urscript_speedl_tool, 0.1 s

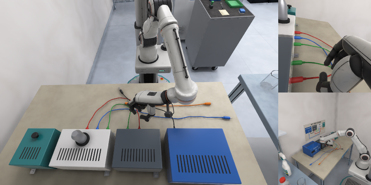R -49 643 309, -35 91 -22, -83 -19 53, 9, tips 24 45 155, 25 89 156, 9 62 105, -14 57 94, -31 56 85. Base. Camera 1564, -5 81 58, 100 6 0

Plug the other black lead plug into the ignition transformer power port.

speedl(in_tool([-0.051, 0.081, 0.004, -0.20, -0.10, 0.65]), a=5)
rq_move(238)
set_thumb([0.000, 0.000, 0.000])
set_index([0.000, 0.000, 0.000])
set_middle([0.000, 0.000, 0.000])
set_ring([0.000, 0.000, 0.000])
set_little([0.000, 0.000, 0.000])
set_base([0.000, 0.000, 0.00])
